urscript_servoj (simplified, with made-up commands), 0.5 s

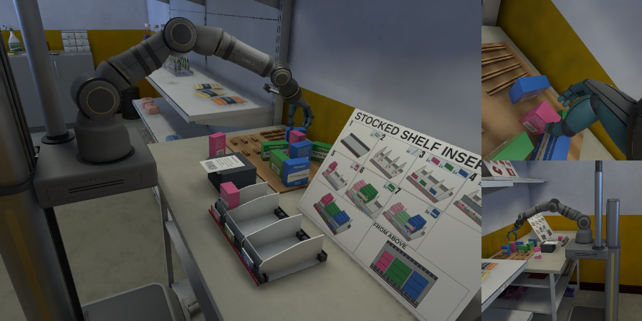R joints -9 53 -22 65 39 31 -31, 682 -13 123, 0 0 -100, 100 7 0, 44, tips 13 11 104, 18 68 105, 3 68 105. Torso joints 577. Base. Camera 45 -867 495, 39 81 -44, 90 -43 3
servoj([-0.1523, 0.9255, -0.3810, 1.1303, 0.6786, 0.5466, -0.5416])
rq_move(115)
set_thumb([0.013, 0.011, 0.104])
set_index([0.018, 0.068, 0.105])
set_middle([0.003, 0.068, 0.105])
set_torso([0.577])
set_base([0.000, 0.000, 0.0000])

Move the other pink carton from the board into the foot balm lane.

servoj([-0.1359, 0.9746, -0.3490, 1.1371, 0.6950, 0.4846, -0.5612])
rq_move(151)
set_thumb([0.013, 0.017, 0.104])
set_index([0.018, 0.061, 0.105])
set_middle([0.003, 0.063, 0.105])
set_base([0.000, 0.000, 0.0001])
